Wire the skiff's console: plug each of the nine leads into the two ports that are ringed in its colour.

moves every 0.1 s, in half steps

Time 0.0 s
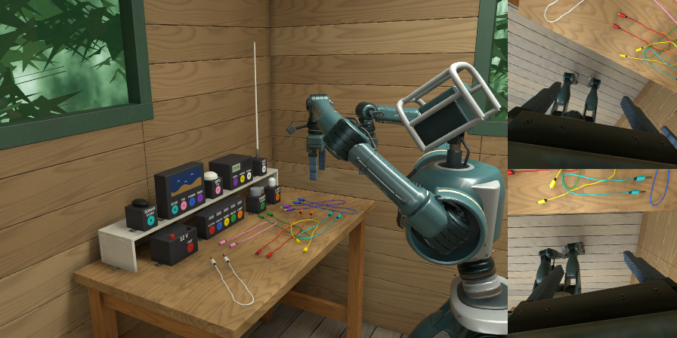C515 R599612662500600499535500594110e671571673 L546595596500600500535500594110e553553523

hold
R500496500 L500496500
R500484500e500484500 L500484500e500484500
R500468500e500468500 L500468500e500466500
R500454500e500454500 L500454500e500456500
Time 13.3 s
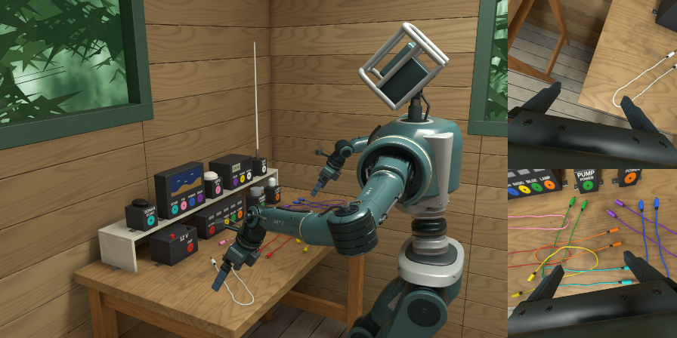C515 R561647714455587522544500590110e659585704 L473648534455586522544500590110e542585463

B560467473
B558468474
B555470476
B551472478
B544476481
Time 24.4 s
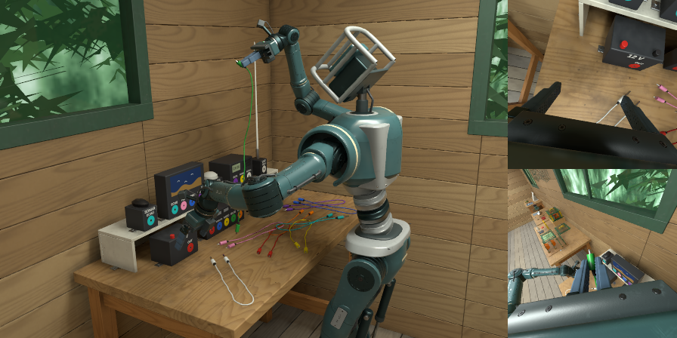C515 R487513658421545458453500589012e552553713 L443648592458586528555500583110e502585513

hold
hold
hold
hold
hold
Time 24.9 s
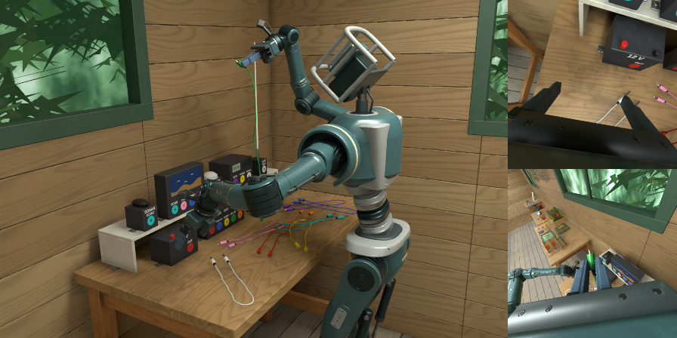C515 R487513658421545458453500589012e552553713 L443648592458586528555500583110e502585513

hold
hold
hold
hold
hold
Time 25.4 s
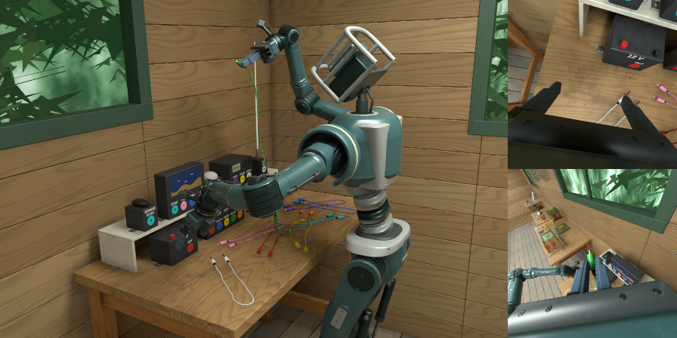C515 R487513658421545458453500589012e552553713 L443648592458586528555500583110e502585513

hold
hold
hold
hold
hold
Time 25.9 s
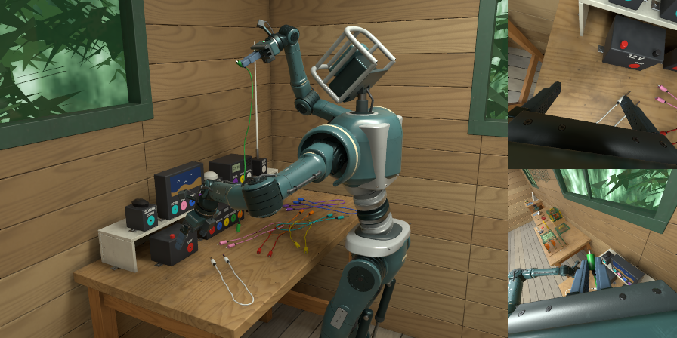C515 R487513658421545458453500589012e552553713 L443648592458586528555500583110e502585513

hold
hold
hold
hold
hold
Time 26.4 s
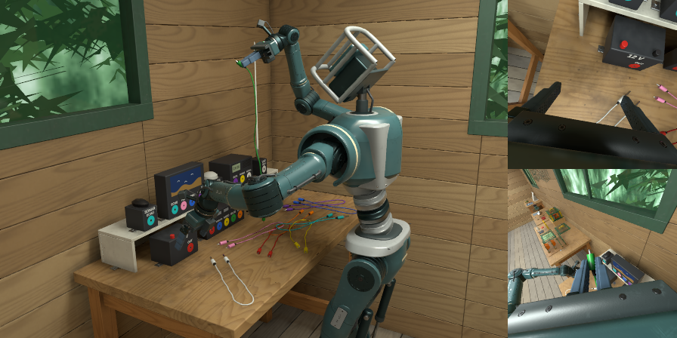C515 R487513658421545458453500589012e552553713 L443648592458586528555500583110e502585513

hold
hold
R501514502502502499500
R506534506502506499500
R510566512501510497500
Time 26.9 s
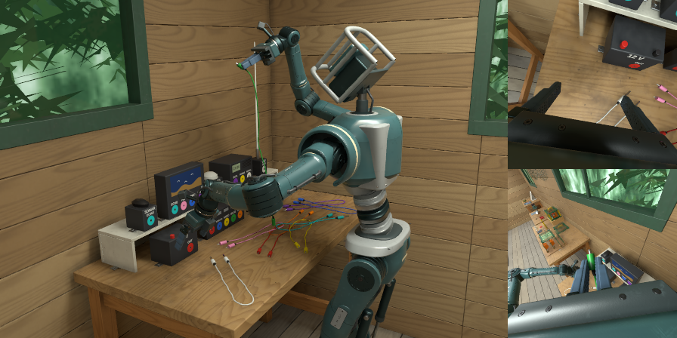C515 R488516659420546460455500589012e552555715 L443648592458586528555500583110e502585513

R516596521501512494500
R522622531503518491500
R530636538506522487500
R534638545507526481500
R538638551507528474500
